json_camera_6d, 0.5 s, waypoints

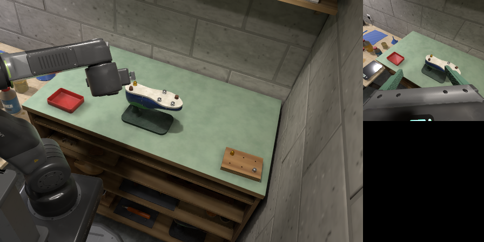R -218 -136 948, -13 -16 98, 98 -18 10, 110. Base. Camera 962, 13 -70 -71
{"arm": {"position": [-0.218, -0.136, 0.948], "rotation": [-0.161, -0.970, -0.183, 0.979, -0.180, 0.096], "gripper": 0.110}, "base": [0.000, 0.000, 0.000]}

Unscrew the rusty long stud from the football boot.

{"arm": {"position": [-0.205, -0.155, 1.011], "rotation": [-0.144, -0.987, 0.068, 0.964, -0.124, 0.234], "gripper": 0.079}, "base": [0.000, 0.000, 0.000]}
